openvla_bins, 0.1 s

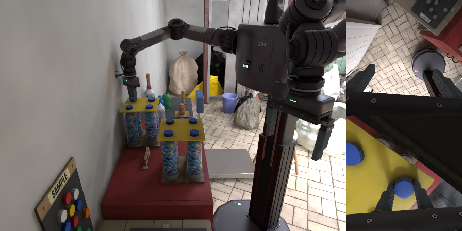R -228 -98 1295, 4 90 43, -62 -32 72, 36. L 274 60 530, 4 90 43, -48 -36 80, 110. Base. Camera 1602, -4 -90 -43

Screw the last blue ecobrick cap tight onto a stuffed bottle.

128 130 129 128 129 129 51 129 128 128 128 128 128 255 128 128 128
